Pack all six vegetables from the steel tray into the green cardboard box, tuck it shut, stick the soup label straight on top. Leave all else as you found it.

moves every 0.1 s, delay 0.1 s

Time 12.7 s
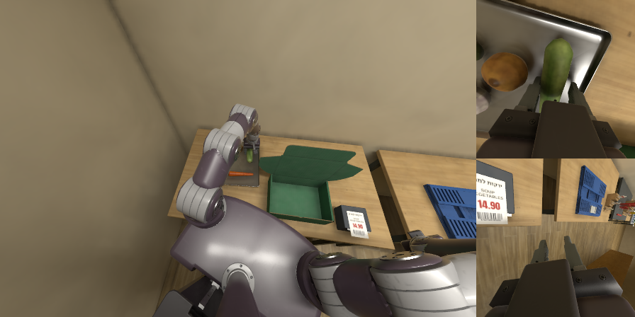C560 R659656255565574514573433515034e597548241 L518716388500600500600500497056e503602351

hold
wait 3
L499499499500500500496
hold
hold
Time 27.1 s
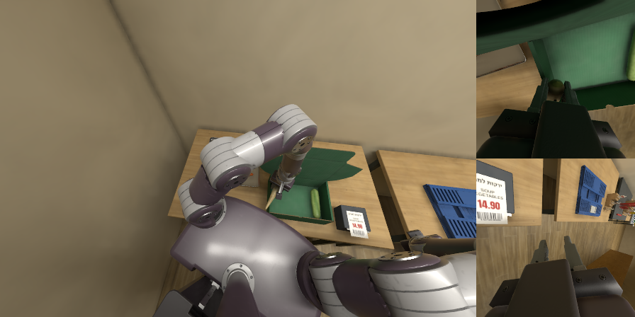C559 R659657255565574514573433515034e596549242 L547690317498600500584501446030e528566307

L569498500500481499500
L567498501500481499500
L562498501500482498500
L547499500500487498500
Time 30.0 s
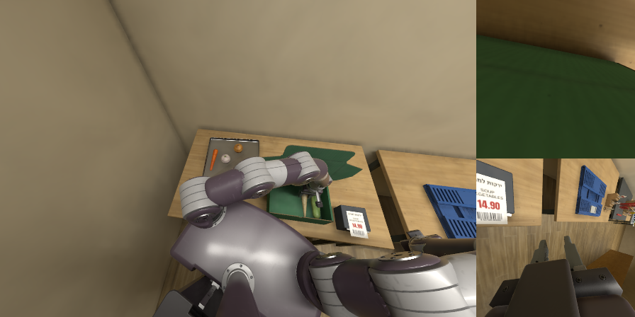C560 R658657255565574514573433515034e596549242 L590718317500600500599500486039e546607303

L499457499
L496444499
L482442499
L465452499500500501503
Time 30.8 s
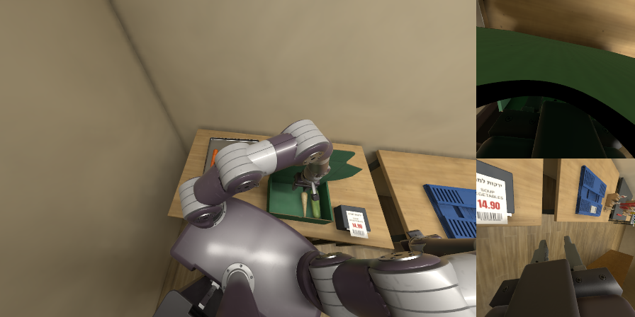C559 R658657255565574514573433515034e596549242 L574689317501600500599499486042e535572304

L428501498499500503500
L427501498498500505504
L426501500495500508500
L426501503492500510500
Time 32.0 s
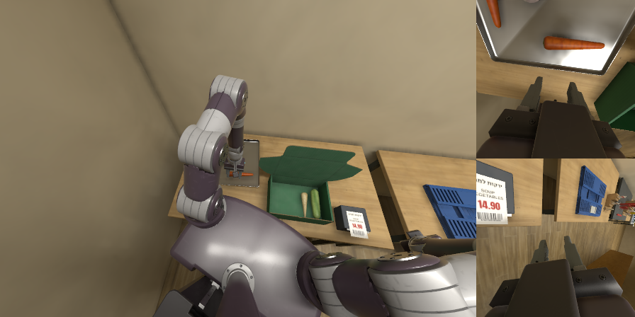C560 R659657255565574514573433515034e597550241 L491693339497599485599501486052e490567338

L459506559511500498500
L459506559509500500503
L459505558506500501500
L461505553
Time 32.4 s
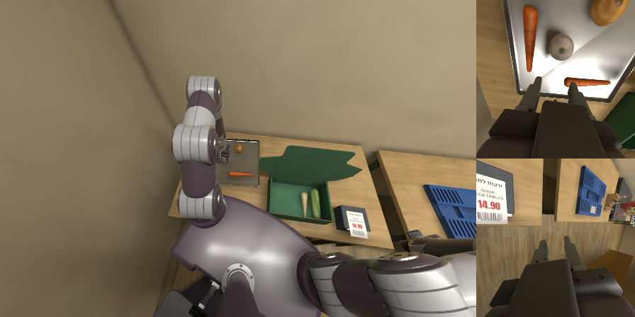C560 R659657255565574514573433515034e597550241 L476695360501600496599499486055e474571344

L470504540
L480503526
L489500513
hold
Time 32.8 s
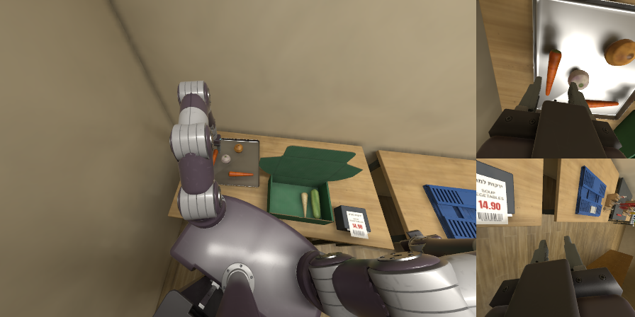C560 R659657255565574514573433515034e597550241 L462698380500600499599500486055e466578349

hold
hold
L500500499
hold
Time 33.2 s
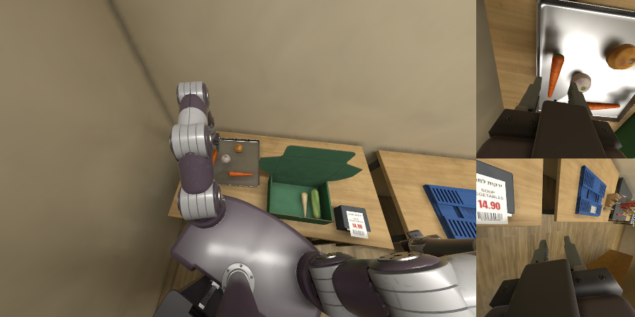C560 R659657255565574514573433515034e597550241 L461697382500600500599500486055e465578349

L500500499
L501500499
hold
L500500499
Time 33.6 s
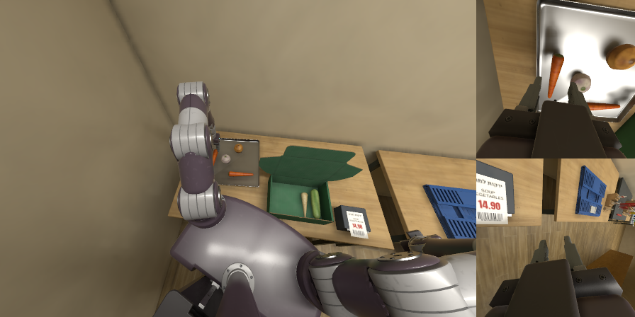C560 R659657255565574514573433515034e597550241 L461698382500600500599500486055e465578349

hold
hold
L499505499
L499513499500500500495
L500523499
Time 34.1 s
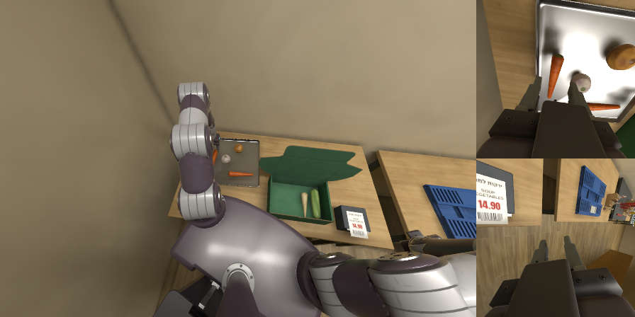C560 R659657255565574514573433515034e597550241 L461699382500600500599500486055e465579350

L500529500
L500531499
L499529499
L499523499
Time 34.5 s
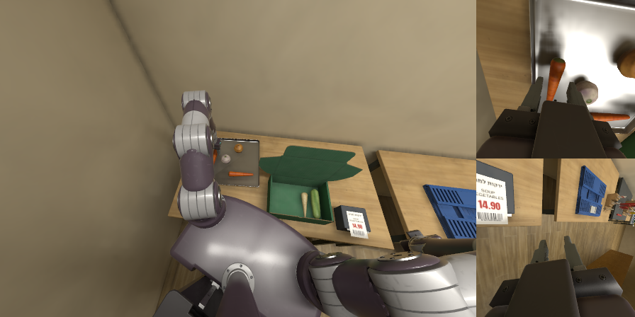C560 R659657255565574514573433515034e597550241 L461711382500600499599500486050e465590353

L500516499
L500508499
hold
hold
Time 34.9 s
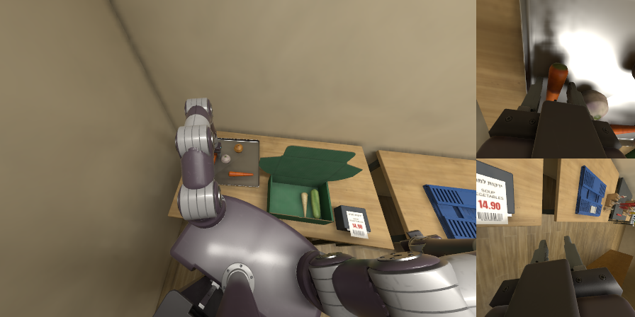C560 R659657255565574514573433515034e597550241 L461718382500600499599500486050e465597354

L500499500500500500474
hold
hold
L500499499501500500496
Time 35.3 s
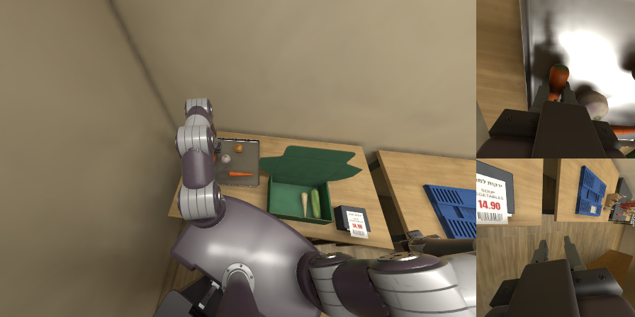C560 R659657255565574514573433515034e597550241 L461718382500600500599500486026e465597354

hold
hold
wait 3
L499498499
hold
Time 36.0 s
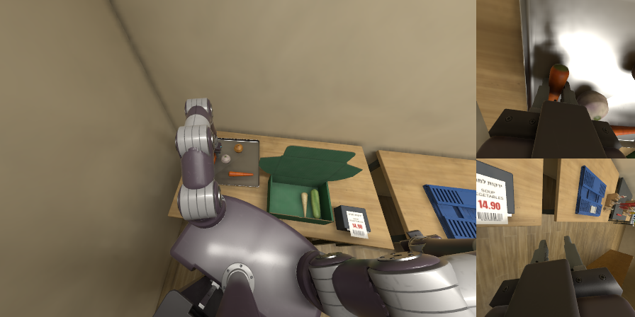C560 R659657255565574514573433515034e597550241 L461718382500600500599500486026e465597354

hold
hold
L500489499500500500492
L500476499
L502459496
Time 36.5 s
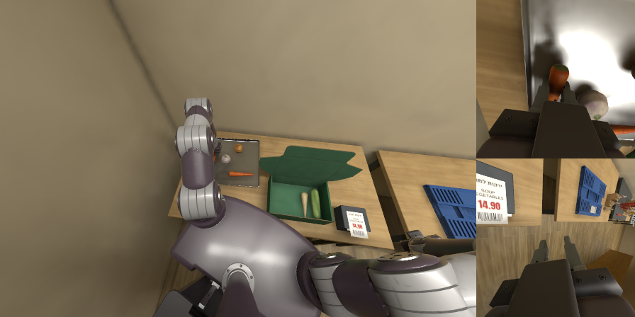C560 R659657255565574514573433515034e597550241 L461717382500600500599500486026e465595353

L506448490
L517453474
L529467458
L536482448
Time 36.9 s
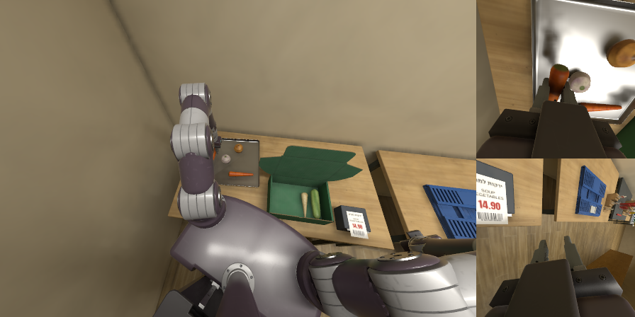C560 R659657255565574514573433515034e597550241 L463700379500600501599501486026e467577348

L538491444497500499500
L539496442493500500500
L538496441490500501500
L538496441490500503500
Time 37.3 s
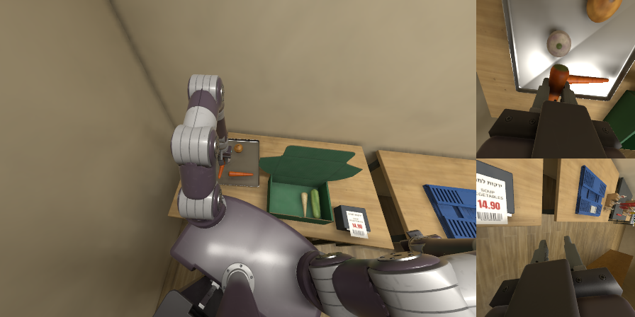C560 R659657255565574514573433515034e597550241 L480693355499600497599501486026e479568341

L539496441491500504500
L542496445494500505500
L545496450497500505500
L551496459501501504500
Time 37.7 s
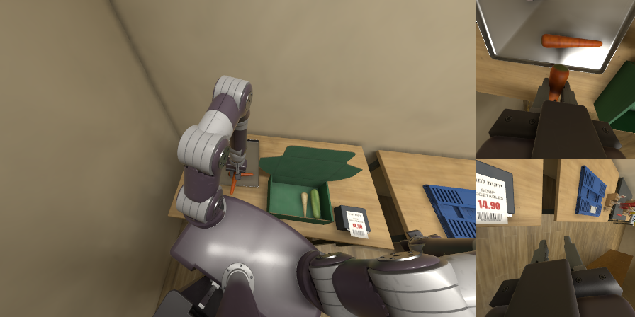C560 R659657255565574514573433515034e596550241 L497692332492599487599506486026e498565332

L557497468505501501500
L563498478507500496500
L566498487507500492500
L568498495506500491500
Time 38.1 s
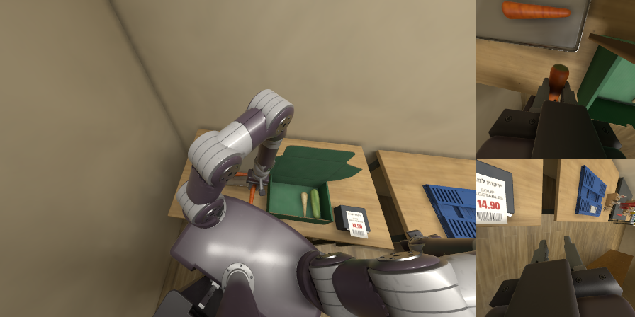C559 R659657255565574514573433515034e596550242 L521691318489599493598510485026e518564316

L569499500504500492500
L569499502502500494500
L568498502
L567498501
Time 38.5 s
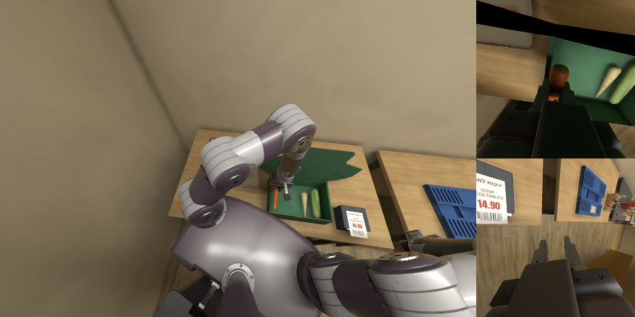C559 R659657255565574514573433515034e596550242 L549690318499600500599501485026e528567307

L562498501
L547499501
L531499500
L515499500
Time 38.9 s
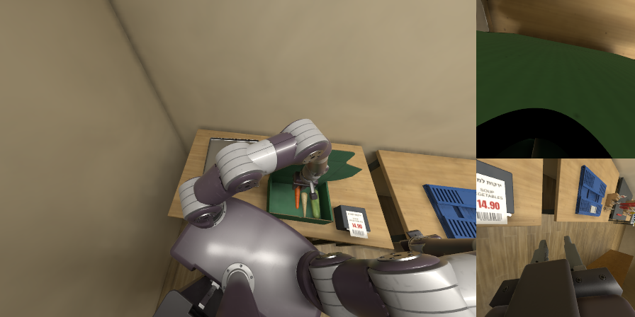C560 R658657255565574514573433515034e596550242 L574690319499600500599501485026e537575304

hold
hold
hold
hold
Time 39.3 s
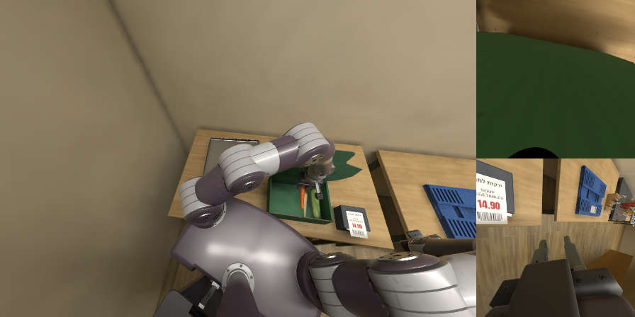C560 R659657255565574514573433515034e596550242 L578690319500600500599500485026e538577304

hold
L499510499
L498522499
L498538500
L499547500
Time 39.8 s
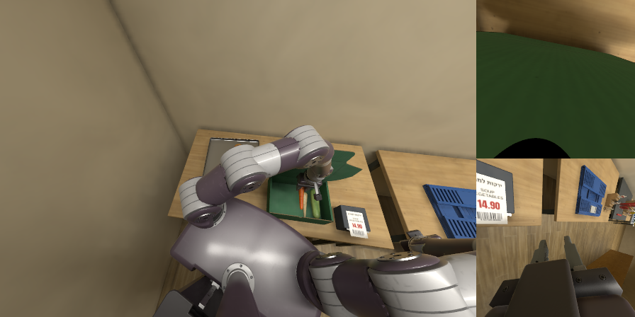C559 R659657255565574514573433515034e596550242 L578693319500600500599500485026e540581304

L498544499
L498534499
L498525500
L499519500500500499510
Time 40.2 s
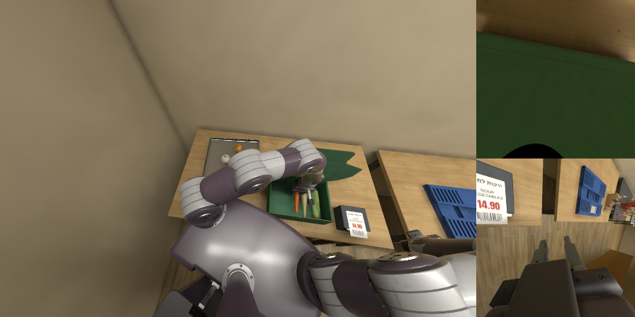C560 R658657255565574514573433515034e596550241 L578713318500600500599500485026e543596305

L499510500500500500509
hold
hold
hold
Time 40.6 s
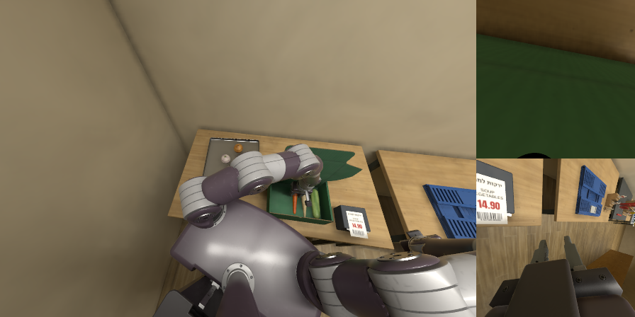C560 R659657255565574514573433515034e596550241 L578718319500600500599500485035e544601306

hold
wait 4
L498490499
L498478499
L499461500
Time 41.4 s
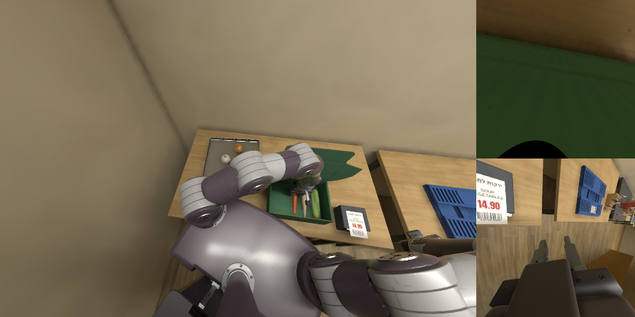C560 R658657255565574514573433515034e596550241 L578715318500600500599500485035e543599306

L497448500
L487444499500503500500
L474449497500507500504
L457468497500515500500
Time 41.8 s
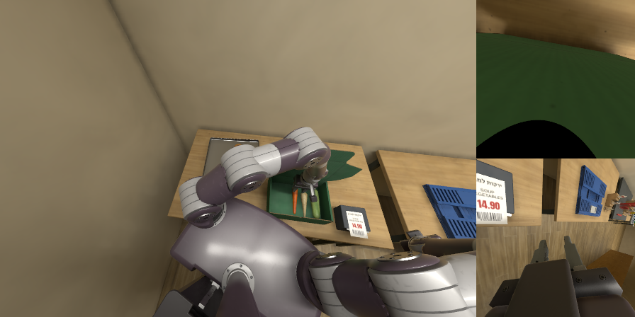C560 R658657255565575514573433515034e596550242 L574695318501600500598499482036e539582305

L442488496500522501500
L434499495500526501500
L433501495499526502505
L433501494497526505500
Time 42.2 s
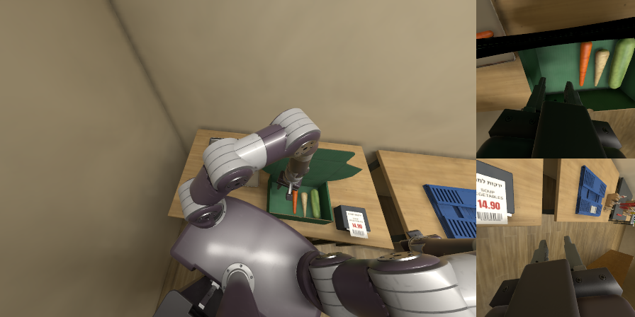C560 R659657255565574514573433515034e596550242 L552689317501600500588499453044e529567305

L432501494495526508500
L431502497492526508500
L432503502490526507505
L436505513489526504500
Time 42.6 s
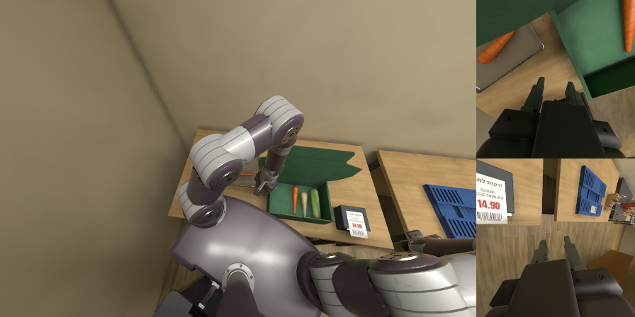C559 R659657255565575514573433515034e596550242 L524690315491599493564500423049e521564311

L443507525489526500503
L453509539493526495500
L465510550498526491500
L475511556503526491500
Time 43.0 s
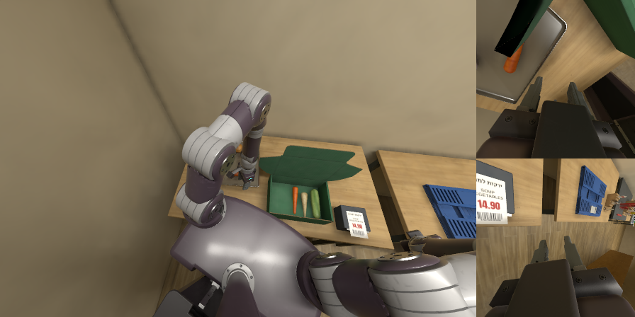C560 R659657255565574514573433515034e596550241 L503693328491598484531487406052e506567328

L483511556506524492503
L489508543507518495500
L493505529506512497500
L497502515
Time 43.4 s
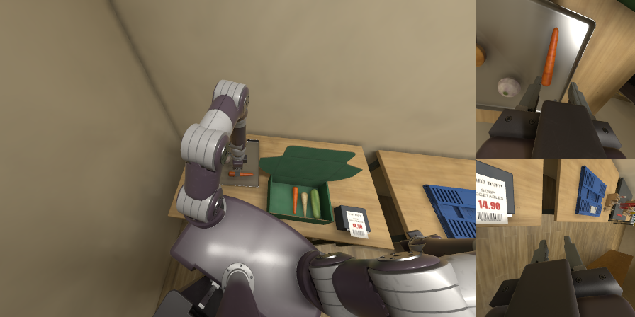C560 R659657255565574514573433515034e597550241 L497697346497600490503491400055e494571338

L499500505502502500500
hold
L499500499
L499501500500500500500
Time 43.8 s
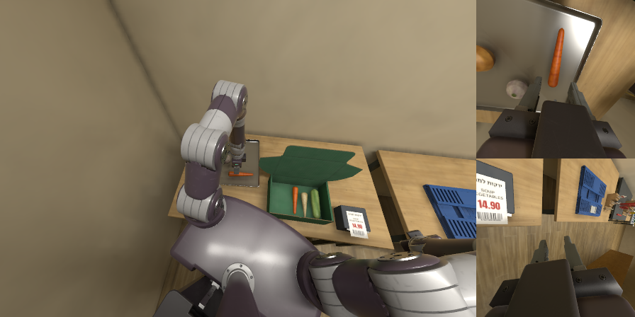C560 R659657255565574514573433515034e596550241 L496698350498600494497494400055e493572339

L499506500499500500500
L499513500
L499522499499500500500
L500529500499500500500
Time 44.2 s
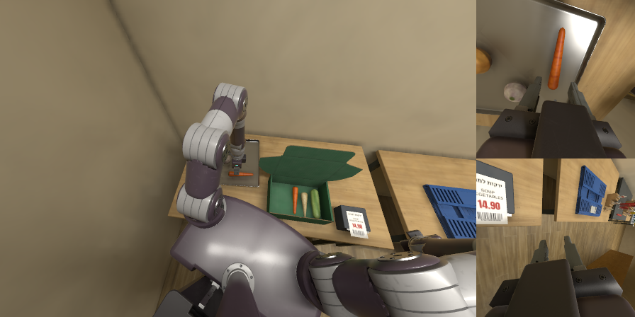C560 R659657255565574514573433515034e596550241 L496701350498600493497493400055e493575341

L500531500
L499528499500500500500
L499522499
L499516500
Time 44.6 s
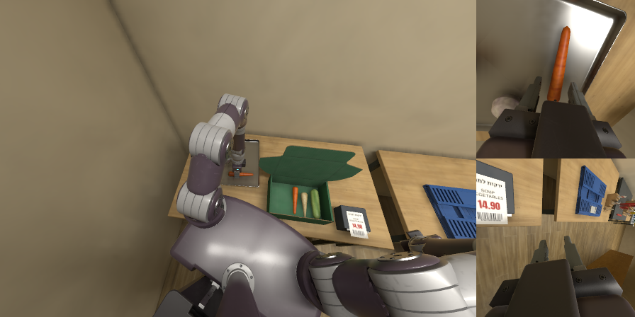C560 R659657255565574514573433515034e596550241 L496714350497600491497491400055e495587345

L500508500
hold
hold
L499499500500500500468
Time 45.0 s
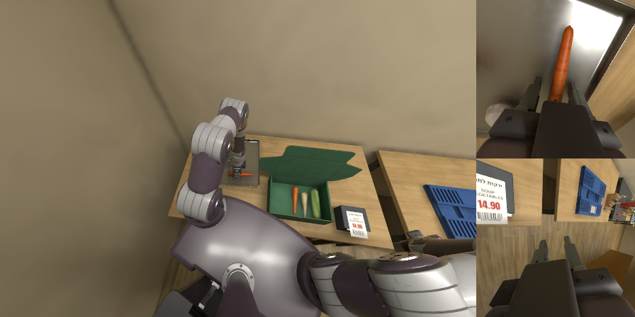C560 R659657255565574514573433515034e596550241 L496718350497600492497491400055e495591346

hold
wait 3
L499499499500500500497
hold
hold
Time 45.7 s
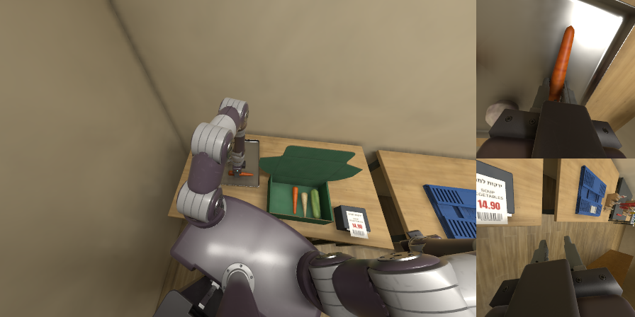C560 R659657255565574514573433515034e596550241 L496718350497600491497491400026e495591346

hold
L500490500501500500492
L500477499502500499500
L501459496503500499500
L502447490503499499500
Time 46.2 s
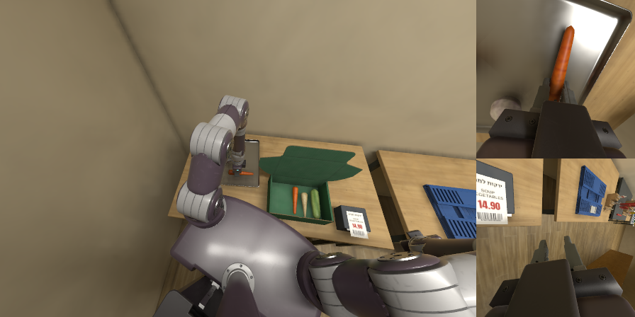C560 R659657255565574514573433515034e596550241 L496713350498600493497493400025e495587344

L506452474500491501500
L511465458497481503500
L515480448496476506500
L518489446495474507500
